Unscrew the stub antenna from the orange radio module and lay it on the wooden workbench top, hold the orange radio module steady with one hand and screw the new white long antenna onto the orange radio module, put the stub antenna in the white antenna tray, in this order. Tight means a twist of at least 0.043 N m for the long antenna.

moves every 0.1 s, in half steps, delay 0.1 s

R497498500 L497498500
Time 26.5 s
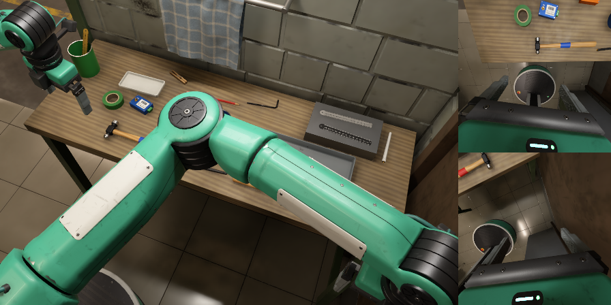C558 R561664280499600500585501448110e488620335 L407674395500600499585500447110e327658423

R496494493496500498500
R495486481487500497500
R492478468478502495500
R489470458470502491500
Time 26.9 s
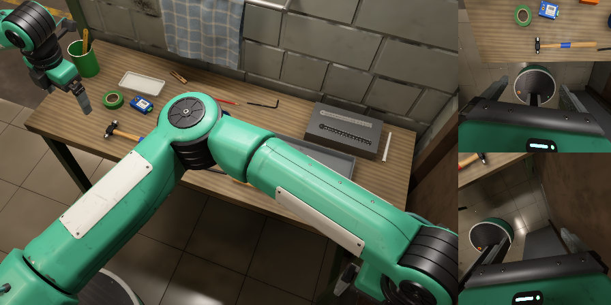C558 R560663278501600494585496448110e487621335 L407674395499600499585500447110e327658423

R486466452467502491500
R488464450464502491500
R488464448462502492500
R488462448462502492500
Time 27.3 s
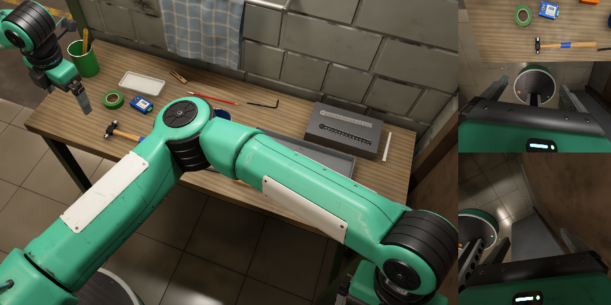C558 R558656268507595469584477450110e485628338 L406674395499600499585500447110e327658423

R487462449464504491500
R488462450463504489500
R488460450463502489500
R488460450462502492500
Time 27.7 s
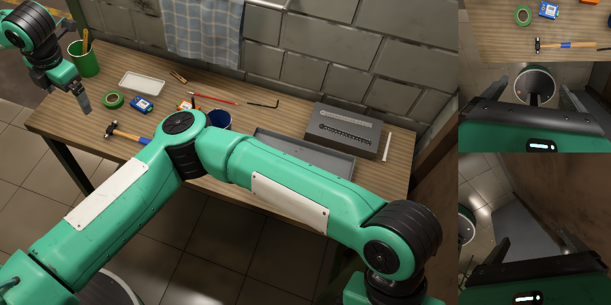C558 R556648257513582444580458457110e483637340 L406674395499600499585500447110e327658423

R487460449462502492500
R488460450464502491500
R486458452464504491500
R486458452462504492500
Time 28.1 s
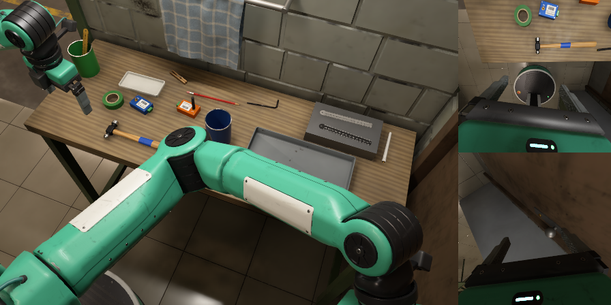C558 R554640246517563424576443470110e483648339 L407674395499600499585500447110e327658423

R486458452461502491500
R488458453463502489500
R486458455464502491500
R484456456464502491500
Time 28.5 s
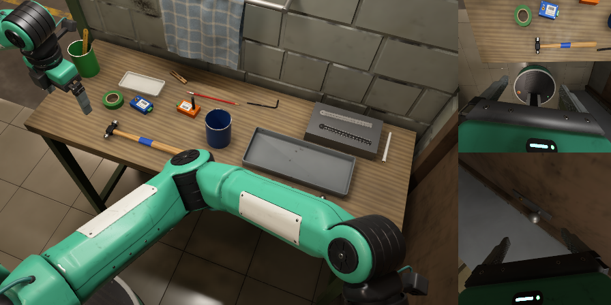C558 R551630235519535408571430488110e484664333 L407674395499600499585500447110e327658423

R485460460462502492500
R488462466462502492500
R490466475464500491500
R490472485464498491500
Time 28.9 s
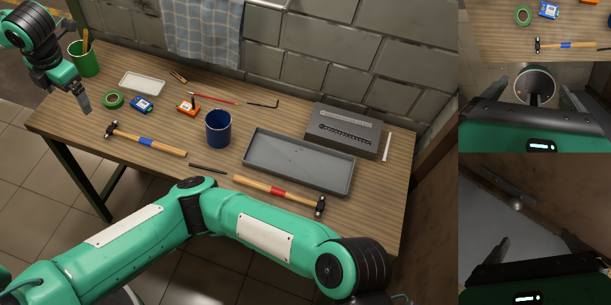C558 R550623228519511402567426505110e485674328 L407674395499600499585500447110e327658423

R491478495462496492500
R492484506461496493500
R495492519462494495500
R500498534464492494500
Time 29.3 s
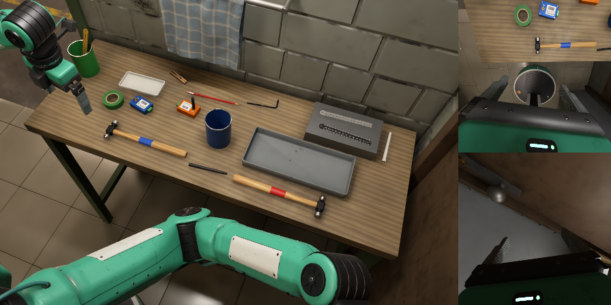C558 R548619228522483404562427527110e482691318 L407674395499600499585500447110e327658423

R501508551465490495500
R502518566465490498500
R504522574465488498500
R507524577465488498500
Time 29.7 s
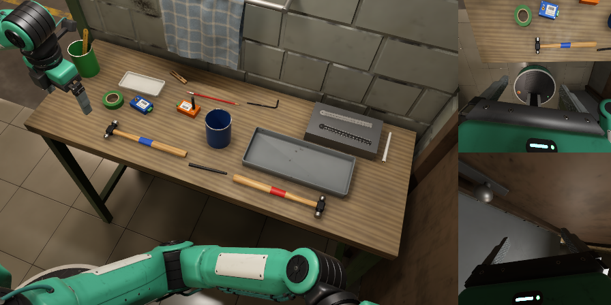C558 R549622240528457414557436551110e472708307 L406674395499600499585500447110e327658423

R507526577465488498500
R505526579463486499500
R505526579463486499500
R505526579465488498500
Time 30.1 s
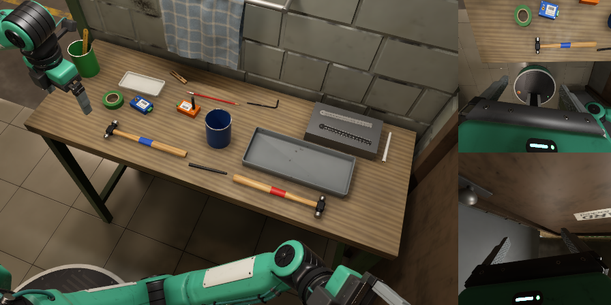C558 R551628257536436432550452572110e462722291 L407674395499600499585500447110e327658423

R506526580465488498500
R505528581465488498500
R505528581465488498500e490514438
R505528581465486498500
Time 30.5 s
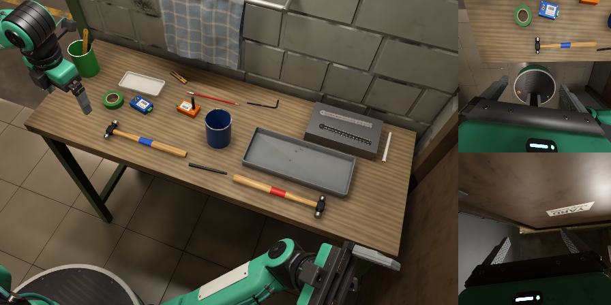C558 R552635275540421454542472586110e457728275 L407674395499600499585500447110e327658423

R505528581463486499500
R502530581463488499500
R502530581465488498500
R503530583465486498500
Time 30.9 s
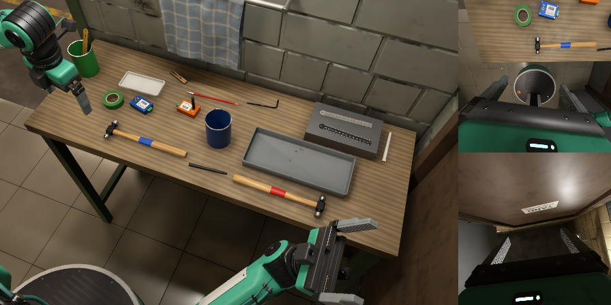C558 R553642293543412481533496594110e457729262 L407674395499600499585500447110e327658423

R503530583465486498500
R502532581463488499500
R502532581463488499500
R502532581463486499500
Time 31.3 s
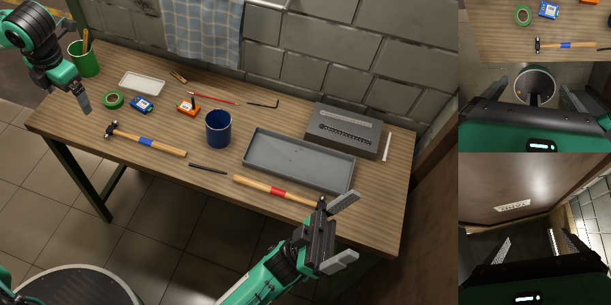C558 R555650314542410513523524594110e463726249 L407674395499600499585500447110e327658423

R498526579466486500500
R494518578464488501500
R488510574464488501500
R482504572463488499500
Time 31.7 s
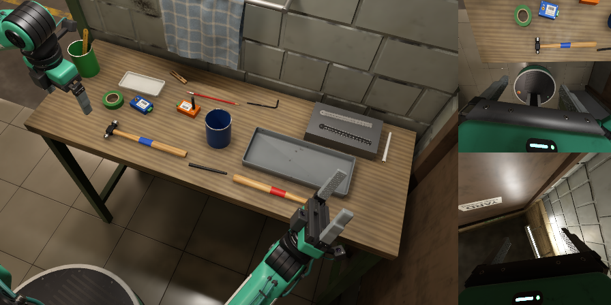C558 R554655329540416536515545588110e469722244 L407674395499600499585500447110e327658423

R479496569463488502500
R475488567463488502500
R471482565463488502500
R468476562464488504500
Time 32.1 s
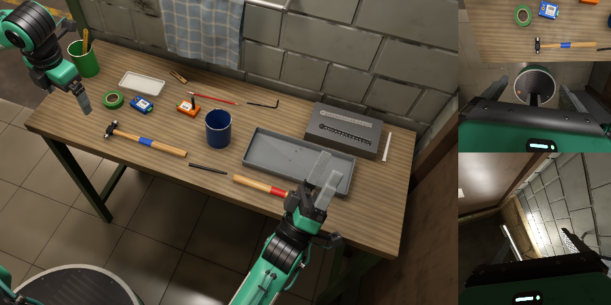C558 R550654344537430561507567574110e476717238 L407674395499600499585500447110e327658423

R466472562464488504500
R464470560464490504500
R463468559464490504500
R462468557463488505500
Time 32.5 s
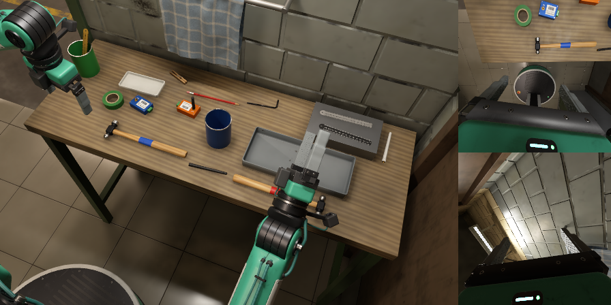C558 R544649358533450580500584553110e485709236 L407674395499600499585500447110e327658423

R463470556463488505500
R463472556464490504500
R462472555463490502500e574408512
R462474552464490504500
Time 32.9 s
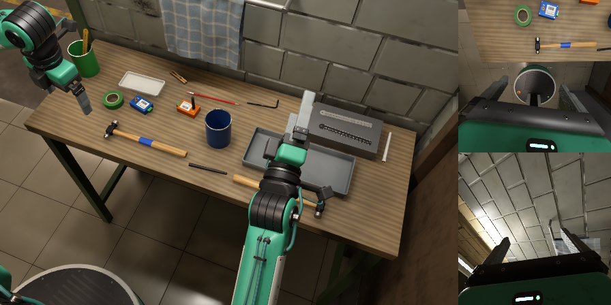C558 R536643371527474593493596529110e498697237 L407674395499600499585500447110e327658423

R461476540464490504500
R457484530463490505500
R456490516461492506500
R453496502464494506500
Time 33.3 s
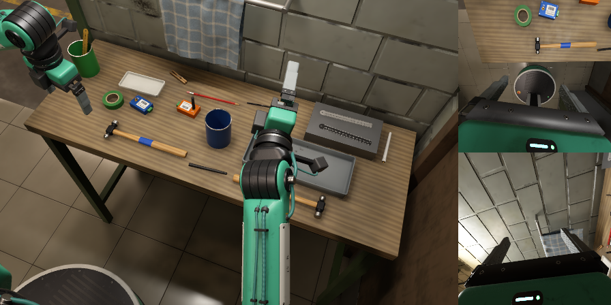C558 R528640379521502598489599501110e511677239 L407674395499600499585500447110e327658423

R448506483464494506500
R441516466461496506500e515450490
R440524449461498506500e511452478
R439530439464500506500e504460473
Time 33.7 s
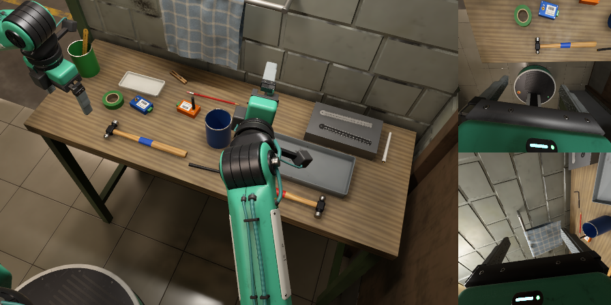C558 R515643373517533593484594470110e516661237 L407674395499600499585500447110e327658423

R452524451474500506500e502472480
R477508478
hold
hold
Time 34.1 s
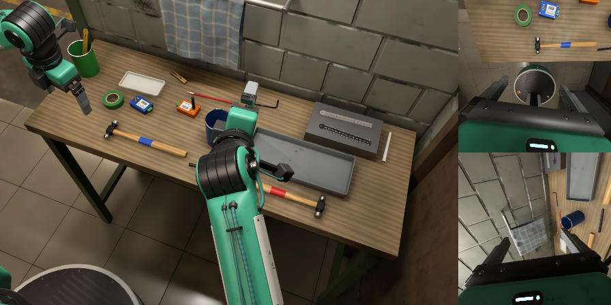C558 R510647367516544588482589459110e516657233 L407674395499600499585500447110e327659423

hold
hold
R496496498
R494494499
